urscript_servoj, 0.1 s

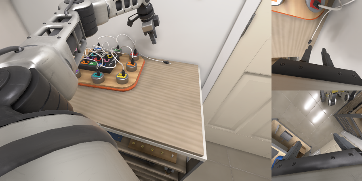R joints -6 116 27 105 -60 101 -154, 343 -381 292, 0 0 -100, 0 100 0, 110. L joints 100 55 -99 49 101 -67 -62, 612 501 167, 46 -4 -89, 72 60 35, 34. Torso joints 347. Base. Head 49 44. Camera 95 62 424, 48 55 -69, 75 -66 0
servoj([-0.1096, 2.0181, 0.4793, 1.8300, -1.0396, 1.7675, -2.6937]) # right
rq_move(0) # right
servoj([1.7533, 0.9659, -1.7213, 0.8513, 1.7569, -1.1686, -1.0754]) # left
rq_move(177) # left
set_torso([0.347])
set_base([0.000, 0.000, 0.0000])
set_head([0.8505, 0.7593])

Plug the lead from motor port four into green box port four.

servoj([-0.1091, 2.0185, 0.4798, 1.8293, -1.0387, 1.7686, -2.6939]) # right
servoj([1.6456, 0.9233, -1.7147, 0.8121, 1.8645, -1.0331, -0.9330]) # left
set_base([0.000, 0.000, -0.0003])
set_head([0.8488, 0.7593])
